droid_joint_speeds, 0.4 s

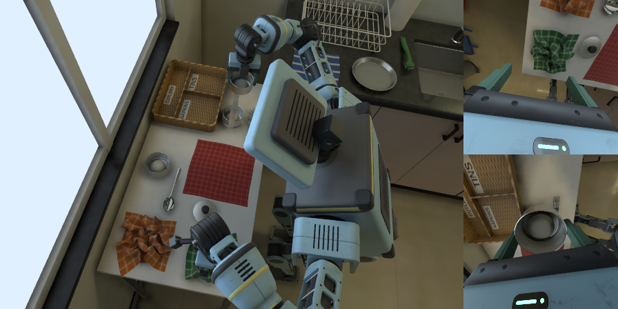R joints 154 65 -92 113 -67 109 -48, 426 -336 210, 0 -1 -100, -99 -15 0, 89. L joints 18 125 37 115 127 -90 41, 404 333 227, 0 0 -100, 0 -100 0, 110. Torso joints 312. Base. Camera 369 554 1183, 3 -50 -87, -98 -19 7

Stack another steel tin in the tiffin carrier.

[0.00, -0.19, -0.11, 0.01, 0.02, -0.17, 0.44, 0.25, 0.00, 0.00, 0.00, 0.00, 0.00, 0.00, 0.00, 0.00, -0.001, 0.000, 0.000, 0.000]
